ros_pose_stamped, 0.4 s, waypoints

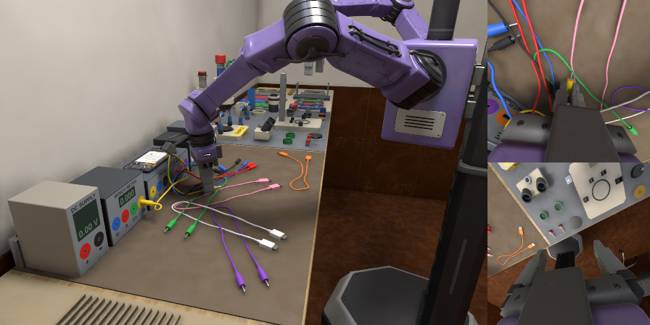R 447 -142 260, 0 0 -100, 0 -100 0, 94. L 492 444 16, -5 -7 -100, -80 60 0, 10. Base. Camera -35 1086 412, 50 -78 -37, -84 -54 0
right_pose: {position: {x: 0.4471, y: -0.1424, z: 0.2603}, orientation: {x: -1.000, y: 0.001, z: 0.001, w: 0.001}}
right_gripper: {position: 0.0936}
left_pose: {position: {x: 0.4917, y: 0.4441, z: 0.0165}, orientation: {x: 0.445, y: -0.895, z: 0.019, w: 0.036}}
left_gripper: {position: 0.0105}
base: {forward: 0.0000, left: 0.0000, turn_left: 0.000}

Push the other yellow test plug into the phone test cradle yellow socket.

right_pose: {position: {x: 0.4471, y: -0.1424, z: 0.2602}, orientation: {x: -1.000, y: 0.001, z: 0.001, w: 0.002}}
left_pose: {position: {x: 0.4975, y: 0.4520, z: 0.0169}, orientation: {x: 0.445, y: -0.895, z: 0.019, w: 0.037}}
left_gripper: {position: 0.0004}
base: {forward: 0.0001, left: 0.0000, turn_left: 0.000}
